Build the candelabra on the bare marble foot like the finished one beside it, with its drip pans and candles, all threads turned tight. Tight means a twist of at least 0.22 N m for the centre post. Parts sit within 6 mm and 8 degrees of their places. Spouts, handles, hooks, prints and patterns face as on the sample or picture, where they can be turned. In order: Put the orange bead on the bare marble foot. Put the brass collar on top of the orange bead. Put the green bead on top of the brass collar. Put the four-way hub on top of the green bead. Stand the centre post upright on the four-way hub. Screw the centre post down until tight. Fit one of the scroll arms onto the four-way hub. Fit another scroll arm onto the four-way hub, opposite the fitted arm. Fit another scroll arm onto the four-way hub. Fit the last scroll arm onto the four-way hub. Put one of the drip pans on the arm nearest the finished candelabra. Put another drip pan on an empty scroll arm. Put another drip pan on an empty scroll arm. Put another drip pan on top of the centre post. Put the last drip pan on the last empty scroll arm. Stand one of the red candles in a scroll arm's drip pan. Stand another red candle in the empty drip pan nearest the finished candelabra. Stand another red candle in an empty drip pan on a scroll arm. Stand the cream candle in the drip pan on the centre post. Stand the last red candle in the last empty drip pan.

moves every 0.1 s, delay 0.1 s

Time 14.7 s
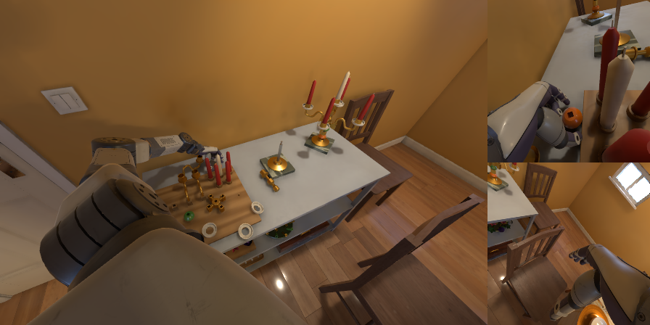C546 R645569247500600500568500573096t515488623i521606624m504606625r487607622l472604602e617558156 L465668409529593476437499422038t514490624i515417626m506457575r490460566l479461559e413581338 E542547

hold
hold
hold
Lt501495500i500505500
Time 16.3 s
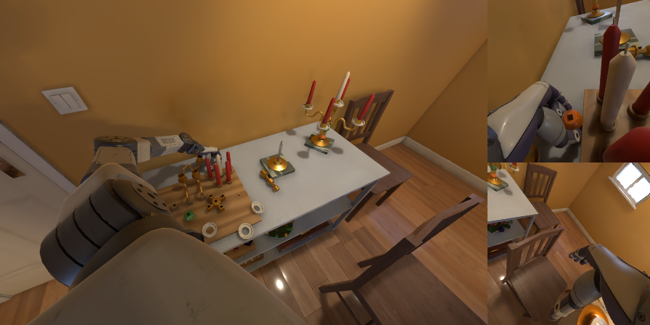C546 R645569247500600500568500573096t515488623i521606624m504606625r487607622l472604602e617558156 L465669410528593476437499422024t515484624i516433624m506456571r490460563l479461557e413581339 E542547

L502481499i501515496m500500497r500500497l501499498
L501462500500499499500m500500497r500500497l500500498
L499447500500496500500m500500497l500500498
L500439499500495500500m500500497r500499497l500500498
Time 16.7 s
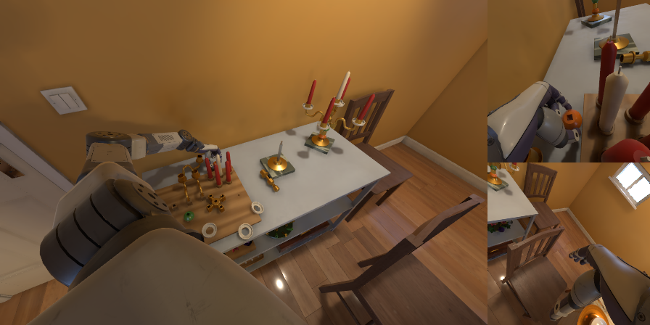C546 R645569247500600500568500574096t515488623i521606624m504606625r487607622l472604602e617558156 L465660409529593476438499422024t515483624i515433624m507456567r491460559l479460554e408571338 E542547

L502438499500494500500
L510441500500492499500m500499498l500499499
L521446501500488500500
L532458500500485500500r499499499l500499499
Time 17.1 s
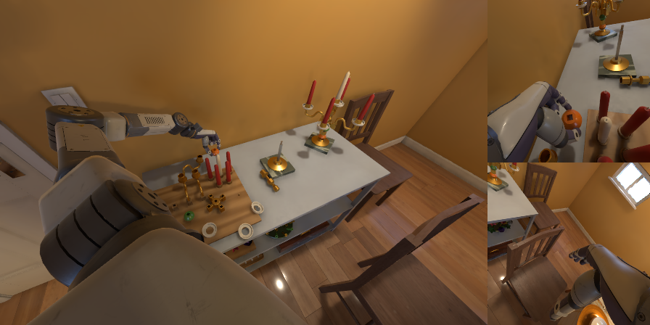C546 R645569247500600500568500573096t515488623i521606624m504606625r487607622l472604602e617558156 L467636409531593479446500416024t515483624i515433624m507456564r491459557l479460552e402554336 E542547

L539471500499484500500
L543483500499483499500
L547489501499482499500r500498499l500499500
L551492501500481499500
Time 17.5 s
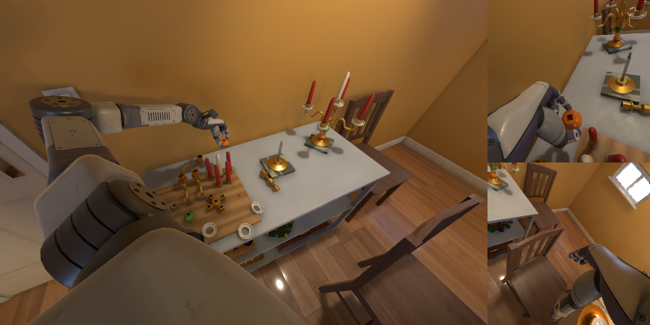C546 R645569247500600500568500573096t515488623i521606624m504606625r487607622l472604602e617558156 L483626409535593486465499406024t515483624i515433624m507455563r490458556l478459551e403556337 E542547

L555492501500480500500
L558492501501479500500
L559492502501478500500
L558493502501478500500e552542519
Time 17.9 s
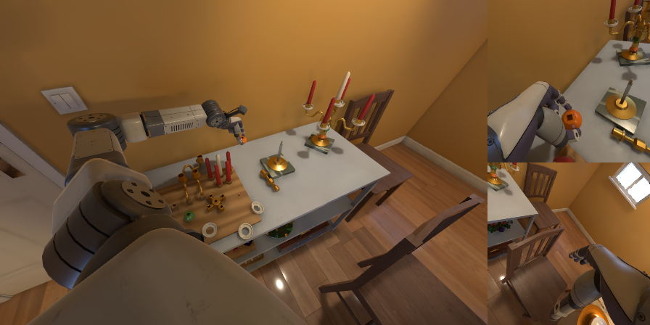C546 R645569247500600500568500573096t515488623i521606624m504606625r487607622l472604602e617558156 L504623409538593496491499400024t515483624i515433624m507455563r490457556l478458551e416573343 E542547

L558492501500479500500e560536519
L559492500500479500500e567530517
L559493500500479500500e572524514
L558493500500479500500
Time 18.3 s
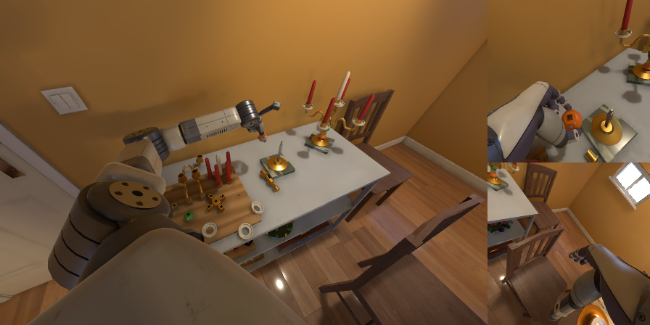C546 R645569247500600500568500573096t515488623i521606624m504606625r487607622l472604602e617558156 L527619410538592507519499402024t515483624i515433624m507455563r490457556l478458551e441586350 E542547

L547501499500483501500
L532512499500489501500
L515515500
L504508500500498500500
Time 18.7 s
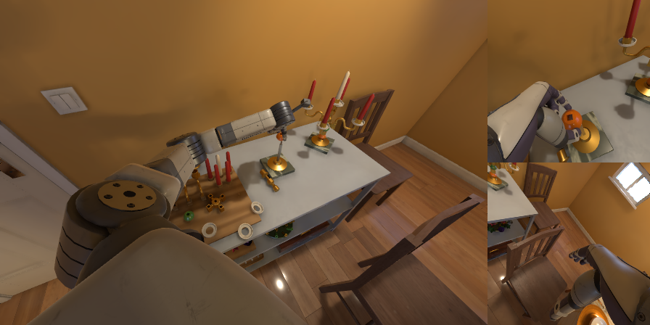C546 R645569247500600500568500574096t515488623i521606624m504606625r487607622l472604602e617558156 L543621410535593514539499408024t515483624i515433624m507455563r490457556l478458551e459590351 E542547

hold
hold
hold
L502501504501495499500
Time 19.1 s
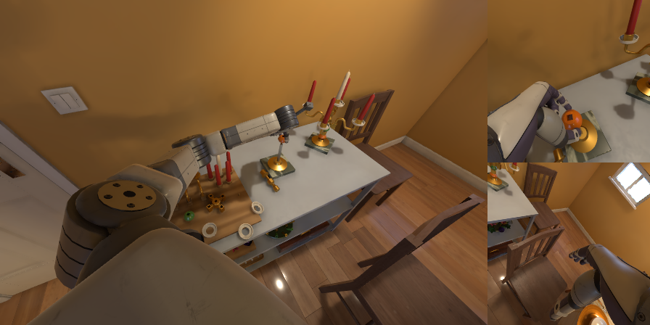C546 R645569247500600500568500573096t515488623i521606624m504606625r487607622l472604602e617558156 L544622410535593514540499408024t515483624i515433624m507455563r490457556l478458551e460590350 E542547

L502503507501491499500
L502506505501492499500
L500509503
L500512500
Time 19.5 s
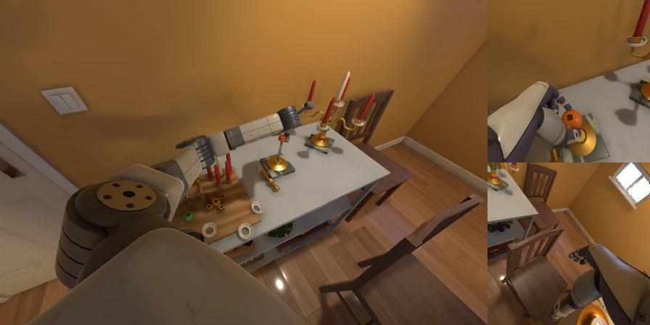C546 R645569247500600500568500573096t515488623i521606624m504606625r487607622l472604602e617558156 L545624412534592518548500412024t515483624i515433624m507455563r490457556l478458551e463591350 E542547

L499512500
L500512500
L500511500
hold
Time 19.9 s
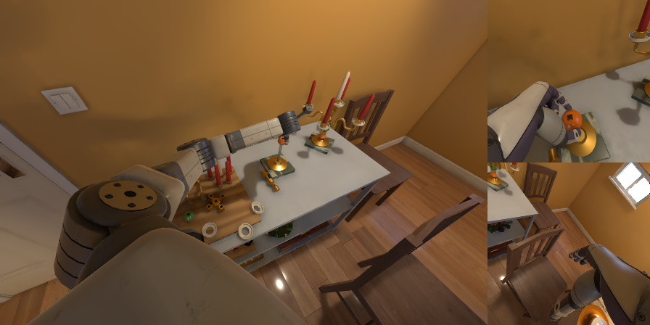C546 R645569247500600500568500573096t515488623i521606624m504606625r487607622l472604602e617558156 L545628412534592518548500412024t515483624i515433624m507455563r490457556l478458551e464593349 E542547

L500503499
hold
hold
L501515500
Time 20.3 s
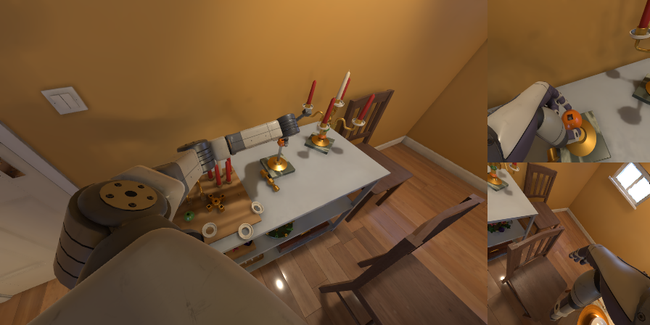C546 R645569247500600500568500573096t515488623i521606624m504606625r487607622l472604602e617558156 L545630412534592518548500412024t515483624i515433624m507455563r490457556l478458551e464593349 E542547

L501530500
L501542500e503511493
L501544501e505511493
L501543501e506512492
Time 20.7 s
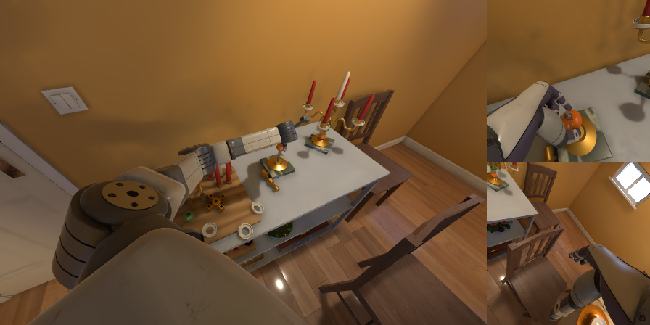C546 R645569247500600500568500573096t515488623i521606624m504606625r487607622l472604602e617558156 L545641412534592518548500412024t514483624i515433624m507455563r490457556l478458551e465597346 E542547

L501541500e507512492
L501531500
L501521500
L501510500
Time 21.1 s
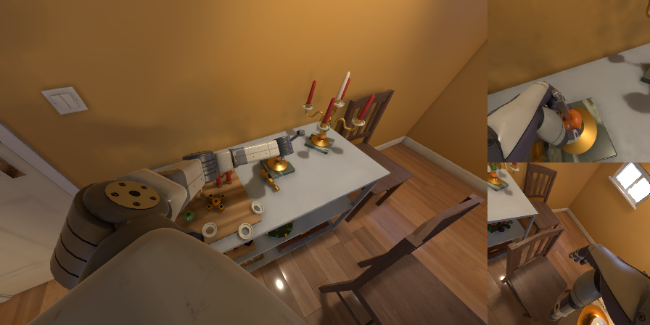C546 R645569247500600500568500573096t515488623i521606624m504606625r487607622l472604602e617558156 L545655412534592518548500412024t514483624i515433624m507455563r490457556l478458551e467601344 E542547

L501504500
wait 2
Lt501492499i501508498
Lt499500500i500500501
Lt500502500i500498500
Lt500504500i500496500
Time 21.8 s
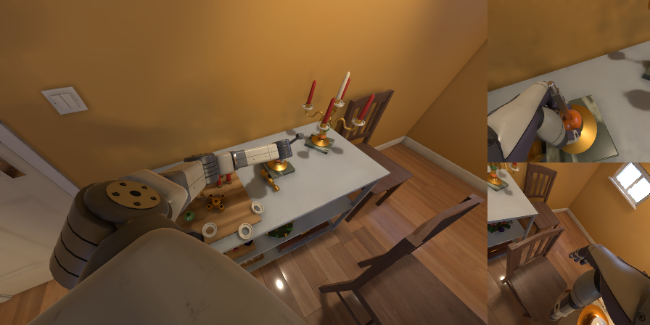C546 R645569247500600500568500573096t515488623i521606624m504606625r487607622l472604602e617558156 L545657413535592518548500412027t513485624i515430625m507455563r490457556l478458551e467601343 E542547

Lt501509500i500488500m500501503r500501502l500501501
Li500485500m500500506r500503503l501502505
Lt501502500i500490500m500501507r500501505l500501503
Li501497500m500500506r500501503l501501505
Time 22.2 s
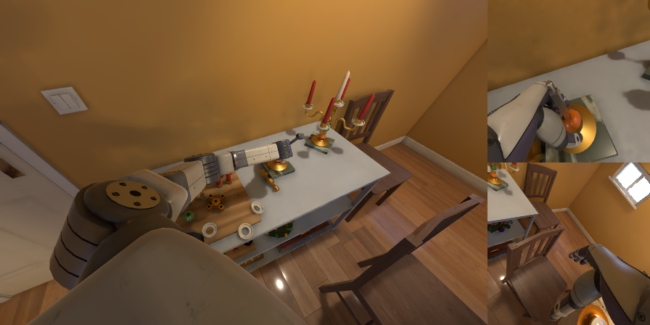C546 R645569247500600500568500573096t515488623i521606624m504606625r487607622l472604602e617558156 L545657412534592518548500412041t514492624i515417625m507456569r490459559l478460554e467601343 E542547

L500499500m500500505r500499505l501501504
Lr500501505
Lr500501504l500501502
Lr500500502l500500501
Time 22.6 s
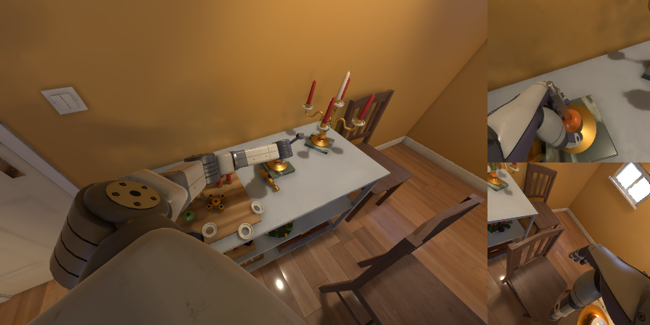C546 R645569247500600500568500573096t515488623i521606624m504606625r487607622l472604602e617558156 L545657412534592518548500412038t515490624i515417625m507456574r490460565l479461559e467601343 E542547

Lr500500501l500500501
L499498500
L497488499
L494476497
L489466494
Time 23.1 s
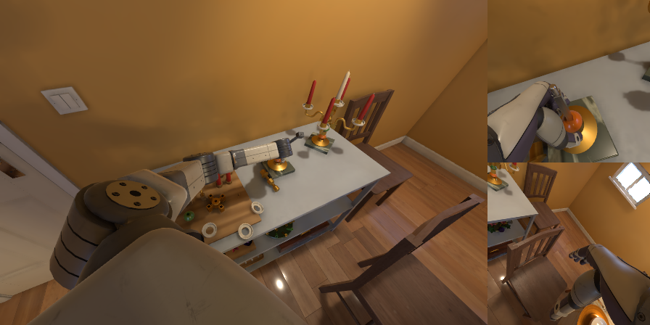C546 R645569247500600500568500574096t515488623i521606624m504606625r487607622l472604602e617558156 L544653412534592518548500412038t515490624i515417625m507456574r490460566l479461559e465600344 E542547

L484463492
L483467491
L486475492e481490505
L492487495
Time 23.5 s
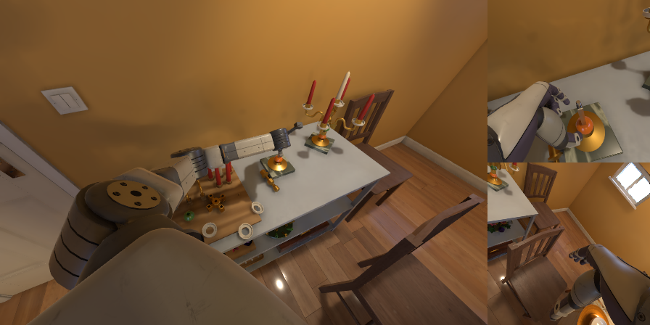C546 R645569247500600500568500573096t515488623i521606624m504606625r487607622l472604602e617558156 L538639408534592519548500412038t515490624i515417625m507456574r490460566l479461559e456597346 E542547

L497494498
hold
hold
hold
R500499500 L500501500
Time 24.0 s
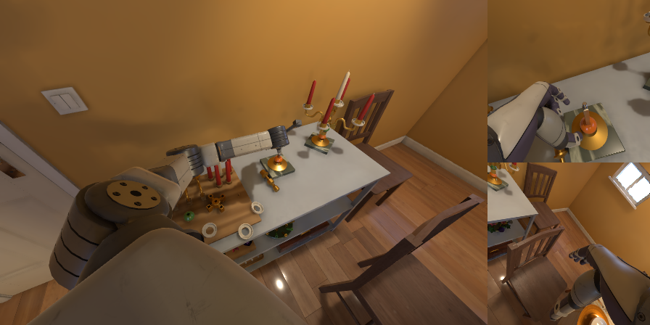C546 R645569247500600500568500573096t515488623i521606624m504606625r487607622l472604602e617558156 L537639408534592518548500412038t515490624i515417625m507456574r490460566l479461559e455596347 E542547

R500497500
R500494500e500494500 Le501496499
R500490500e500489500 Le502493498
R500487500e500485499 L500501500e502490497
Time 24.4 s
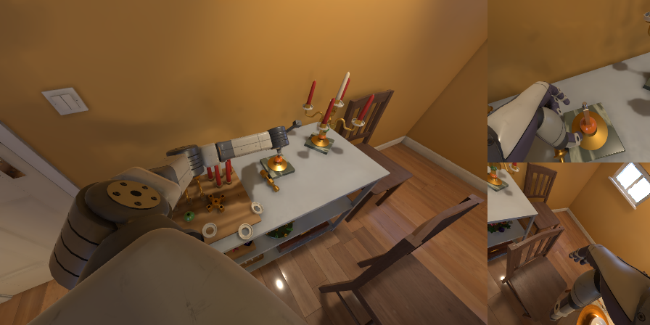C546 R645569247500600500568500574096t515488623i521606624m504606625r487607622l472604602e617558156 L537641408534592518548500412038t515490624i515417625m507456574r490460566l479461559e455597346 E542547

R500485500e500484500 Le502489497
R500482500e500482500 Le503487497
R500480500e500479500 Le503486496
R500478500e500477499 Le504485495
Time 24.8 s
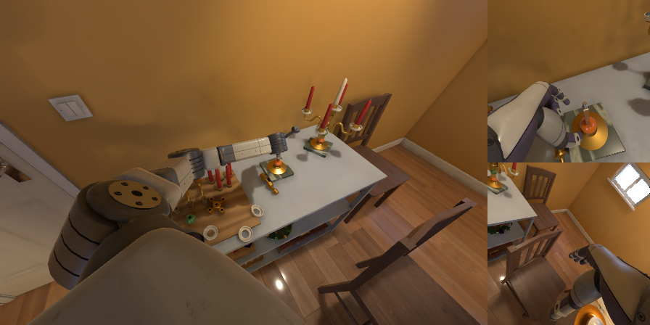C546 R645569247500600500568500573096t515488623i521606624m504606625r487607622l472604602e617558156 L537648408534592518548500412038t515490624i515417625m507456574r490460566l479461559e456599345 E542547

R500478500e500477499 Le504485495
R500477500e500477500 Le505484495
R500477500e500477500 Le505484495
R500477500e500477500 Le505484495
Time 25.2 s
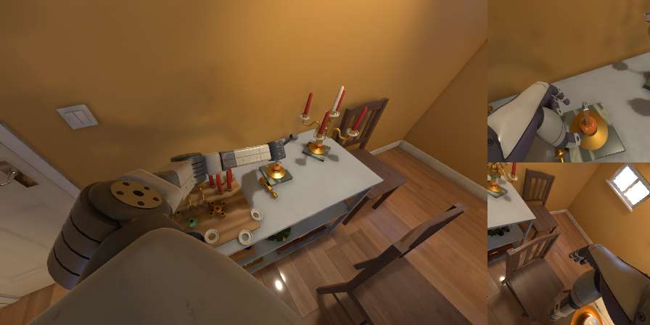C546 R645569247500600500568500573096t515488623i521606624m504606625r487607622l472604602e617558156 L537657408534592518548500412038t515490624i515417625m507456574r490460566l479461559e457602343 E542547

R500479500e500478499 L500500500e505485496
R500481500e500480499 Le505486496
R500483500e500482500 Le505488496
R500486500e500486500 Le505490497
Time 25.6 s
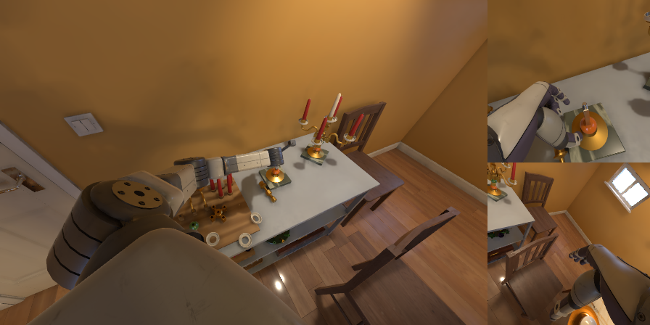C546 R645569247500600500568500573096t515488623i521606624m504606625r487607622l472604602e617558156 L537665408534592518548500412038t515490624i515417625m507456574r490460566l479461559e459604341 E542547

R500489500e500489500 L500499500e504492498
R500492500e500492500 Le503494499
R500495500e500495500
hold
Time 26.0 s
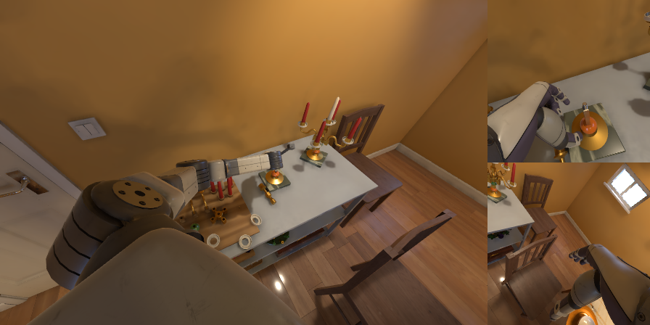C546 R645569247500600500568500573096t515488623i521606624m504606625r487607622l472604602e617558156 L537668408534592518548500412038t515490624i515417625m507456574r490460566l479461559e460605340 E542547

hold
hold
L489492490500496500500t500495500i499505500
L476484480500492500500
L463477471500488500500t500495500i500505500
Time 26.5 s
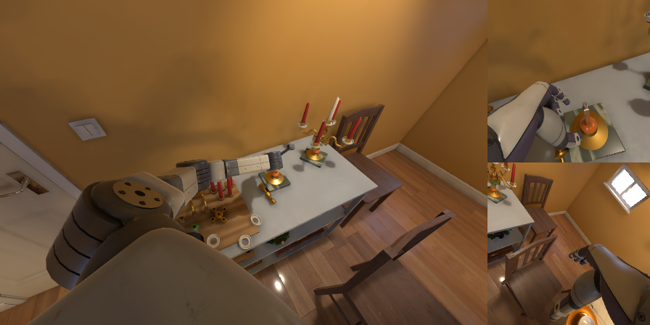C546 R645569247500600500568500574096t515488623i521606624m504606625r487607622l472604602e617558156 L533666405533592520552500415033t515487624i515421625m507456574r490460566l479461559e455606340 E542547

L459474468500487500500t500496500i500503500e459495498
L456474465500486500500i501504500e459492497
L456477465500486500500i500501500e461491496
L455482463500485500500t501495500i501506500
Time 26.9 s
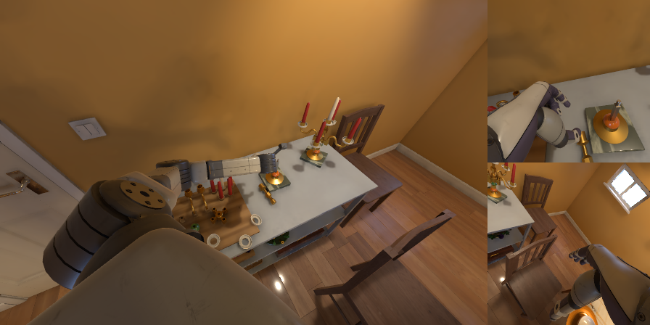C546 R645569247500600500568500574096t515488623i521606624m504606625r487607622l472604602e617558156 L519657394530592526565500424028t515483624i515424625m507456574r490460566l479461559e440603339 E542547

L453489462500485501500t500499500i500499500
L452496461500485501500
L452503462500485500500t500502500e468494487
L453510462500485500500e470494487
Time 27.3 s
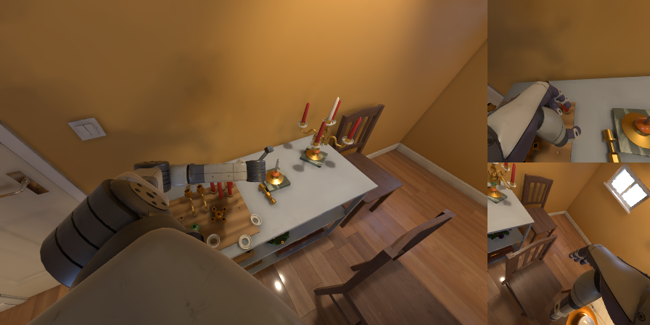C546 R645569247500600500568500574096t515488623i521606624m504606625r487607622l472604602e617558156 L500653379524592531578500438026t515482624i515424625m507456574r490460566l479461559e426601334 E542547

L453514463499485500500e472494486
L453517463499485500500e473495484
L454518463500485500500
L455518463500485500500e474502474
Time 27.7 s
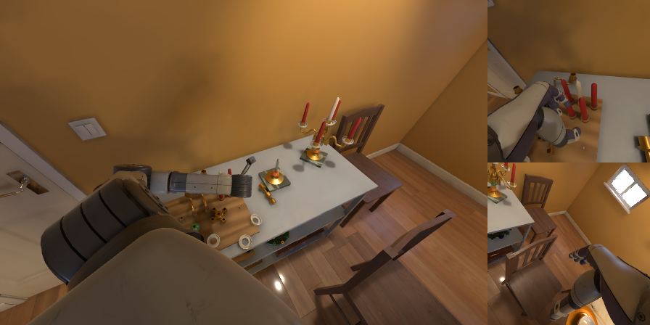C546 R645569247500600500568500574096t515488623i521606624m504606625r487607622l472604602e617558156 L482659365518592536589500455028t515483624i515424625m507456574r490460566l479461559e415599328 E542547

L455517464500485501500e474509464
L455517463500485501500e472513454
L455517464500486500500e473511449
L455518463500486500500e474510443
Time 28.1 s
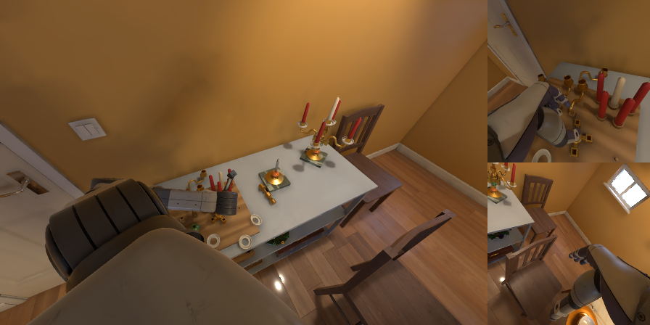C546 R645569247500600500568500573096t515488623i521606624m504606625r487607622l472604602e617558156 L464666351511592539596500473028t515483624i515424625m507456574r490460566l479461559e404603312 E542547

L454518463500485500500e477508438
L455517463500485501500e482507433
L455517464500485501500e486505429
L454518463500485501500e491502424
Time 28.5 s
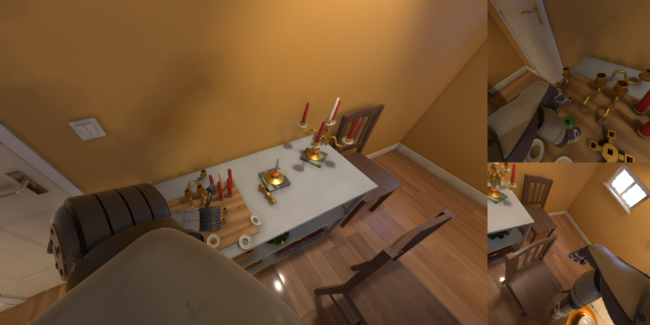C546 R645569247500600500568500573096t515488623i521606624m504606625r487607622l472604602e617558156 L446672337503592540600500493028t515483624i515424625m507456574r490460566l479461559e397605286 E542547

L454518463501486500500e497499423
L455517464501486500500e504497423
L456517465501486500500e512497426
L462514469500487501500e517498437
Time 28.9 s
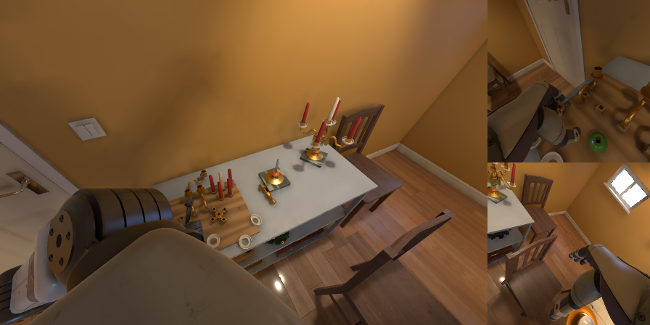C546 R645569247500600500568500573096t515488623i521606624m504606625r487607622l472604602e617558156 L427679323495592540599500512028t515483624i515424625m507456574r490460566l479461559e397604257 E542547

L469512475500490501500e519498450
L482507485500494500500e513499471
L493503495e506500488
Le501501498
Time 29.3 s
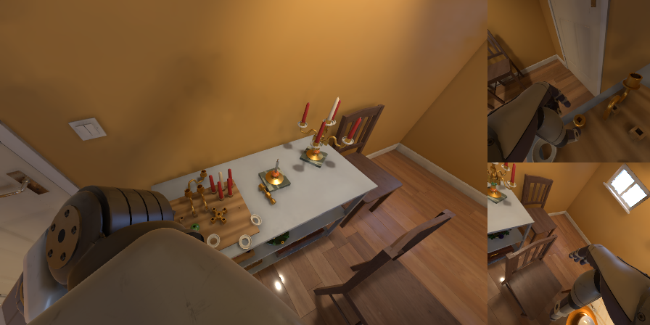C546 R645569247500600500568500573096t515488623i521606624m504606625r487607622l472604602e617558156 L417683315490591539597500524028t515483624i515424625m507456574r490460566l479461559e402604243 E542547

hold
hold
L499510503e509508499
L498520507e516515497
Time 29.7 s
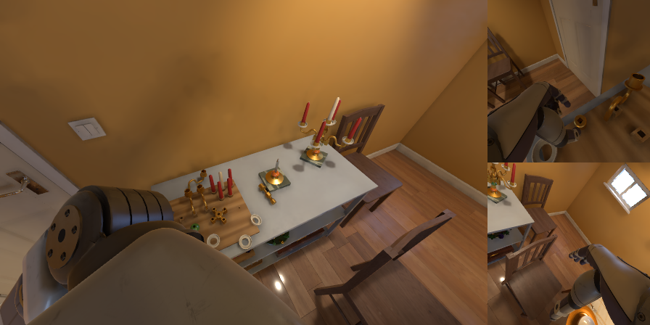C546 R645569247500600500568500573096t515488623i521606624m504606625r487607622l472604602e617558156 L417683315490591539597500524028t515483624i515424625m507456574r490460566l479461559e403604243 E542547

L498525508
L499523507
L499520506500500501500
L499516504
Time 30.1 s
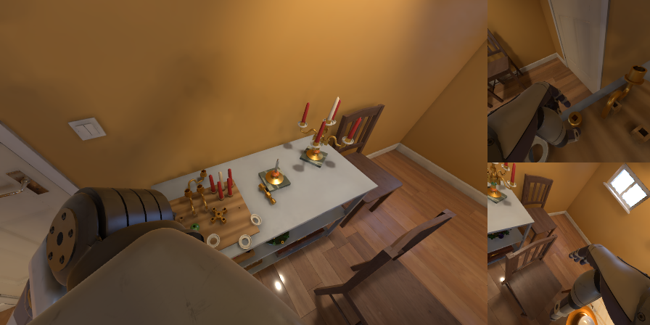C546 R645569247500600500568500573096t515488623i521606624m504606625r487607622l472604602e617558156 L416692318490591539597500524028t515483624i515424625m507456574r490460566l479461559e408610244 E542547

L499509502
hold
hold
L500500500
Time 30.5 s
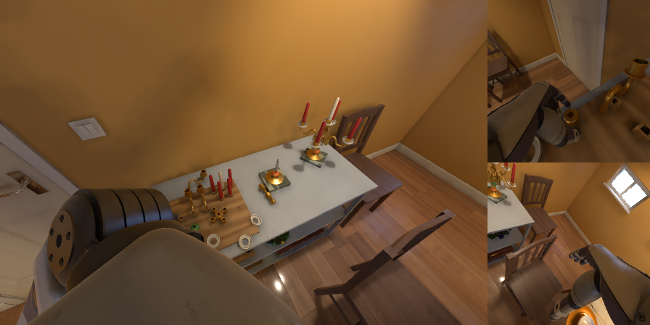C546 R645569247500600500568500574096t515488623i521606624m504606625r487607622l472604602e617558156 L415696318490591539597501524028t515483624i515424625m507456574r490460566l479461559e409611245 E542547

hold
Lt500495500i500505500
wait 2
Lt500496500i500504500
Li500504500
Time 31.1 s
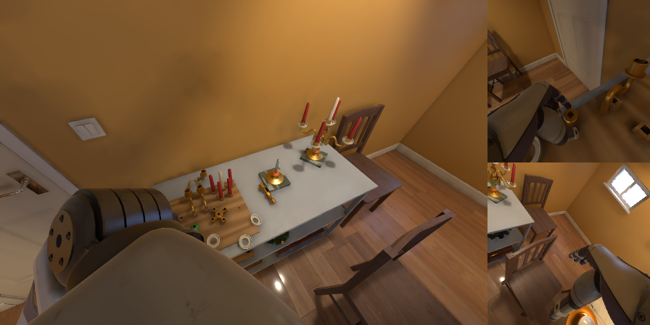C546 R645569247500600500568500573096t515488623i521606624m504606625r487607622l472604602e617558156 L415696318490591539597501524021t515478624i515428625m507456574r490460566l479461559e409611245 E542547

Lt500497500i500504500
Lt500497500i500504500
Lt500497500i500505500
Lt500501500i500501500
Lt500494499i500506498r500500499l500500499
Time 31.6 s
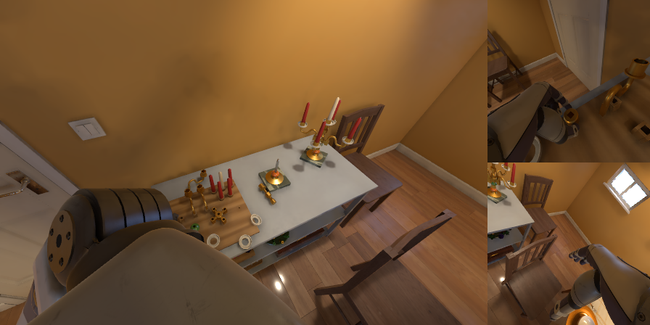C546 R645569247500600500568500573096t515488623i521606624m504606625r487607622l472604602e617558156 L415696318490591539597501524015t515475624i515433626m507456574r490460566l479461559e409611245 E542547

Lt501487497i502512496m500500497r500500497l501500497
Lt501483495i502516495
L501492500m500500497r500500497l501499497
L503478501500501500500t501483496m500500497r500500497l501500498e492491497
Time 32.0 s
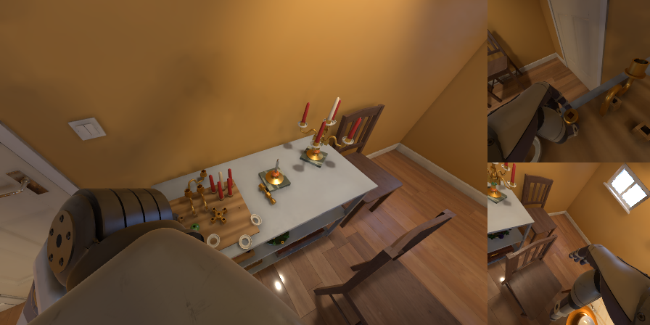C546 R645569247500600500568500573096t515488623i521606624m504606625r487607622l472604602e617558156 L416695318490591539597501524013t515474624i515434625m507456571r490460563l479461556e409611245 E542547

L511469508500505500500t501484496m500500497l500500498e490491501
L525470520500511500500m500500497r500500497l500500498e498500504
L538474529500516500500e507510507
L544477532500518500500m500500497r500499497l500499498e507513514
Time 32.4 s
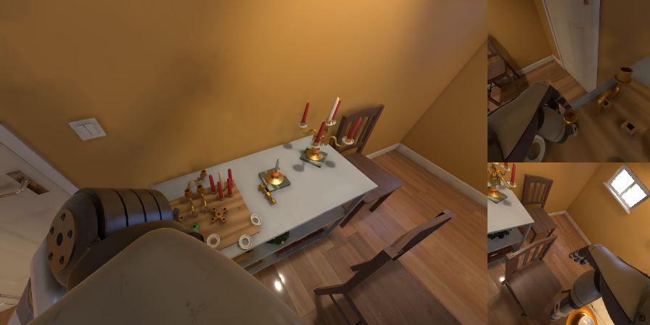C546 R645569247500600500568500573096t515488623i521606624m504606625r487607622l472604602e617558156 L422685323494591540599500514013t515473624i515434625m507456568r490460560l479460554e408611246 E542547

L544478532500519500500e501511523
L543478532501519500500e498510528
L543478532501519500500m500499497r499499499l500499498e499510531
L543478532500519500500e501510534
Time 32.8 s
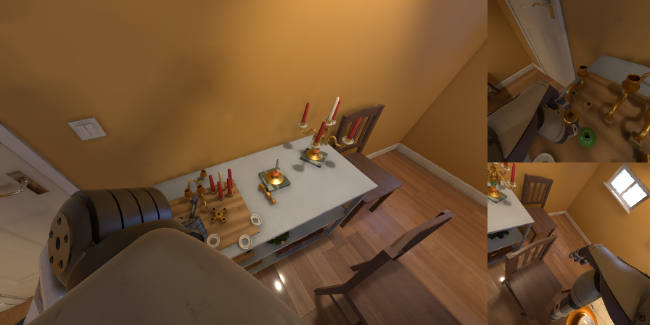C546 R645569247500600500568500573096t515488623i521606624m504606625r487607622l472604602e617558156 L439676336504591541599501489013t515473624i515434625m507456565r491459557l479460552e408615256 E542547

L543478533500519500500e503510536
L543478533500518500500r500499499e505510537
L544478532500518499500e507509538
L543478532500518499500e508508539
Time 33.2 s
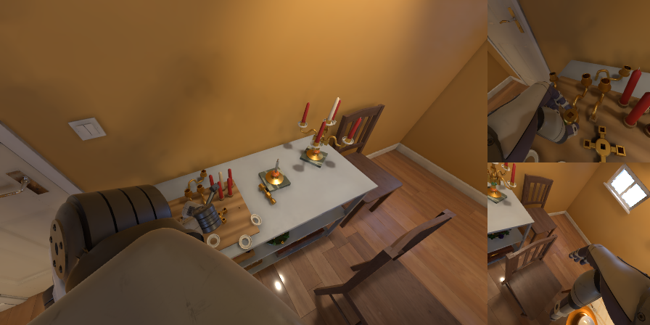C546 R645569247500600500568500573096t515488623i521606624m504606625r487607622l472604602e617558156 L457668348513591538594501465014t515473624i515434625m507455563r490458556l478459551e411619271 E542547

L543479532500519500500e509506541
L543479534500520500500e511505542
L545482534500520500500e514504542
L545484534500519499500e516503541
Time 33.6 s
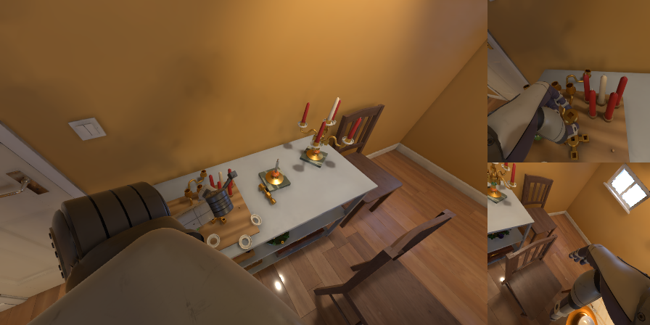C546 R645569247500600500568500573096t515488623i521606624m504606625r487607622l472604602e617558156 L474660361523592533581501442014t515473624i515434625m507455563r490458556l478459551e415622287 E542547

L546486534500519499500e518501541
L545488534500520500500e519499540
L546490535500520500500e520498539
L547491536500520500500e522497538
